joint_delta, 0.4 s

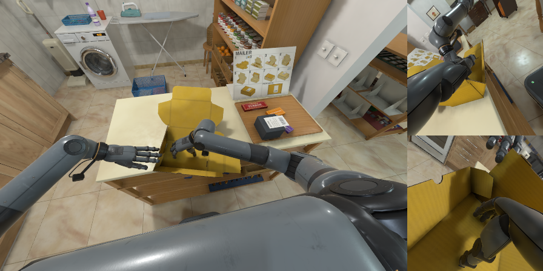R joints 26 35 -55 108 53 -56 -21, 454 14 858, 2 1 -100, 18 98 1, 84, tips 16 -3 123, 28 97 124, 6 97 124, -17 98 121. L joints -1 66 -15 125 98 -66 -60, 402 214 943, 2 -12 -99, -2 99 -12, 28, tips 58 -103 74, 33 -143 96, 6 -152 103, -22 -144 98. Torso joints 745. Base. Head -12 55. Camera 119 -14 1490, 56 -12 -82, -21 -98 0

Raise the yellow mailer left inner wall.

R496498496489506505493499t505501500i500500500m500501501r500500500 L613475476345566367358501t500500500i500501500m500497495r500500499 B500500500 E499499
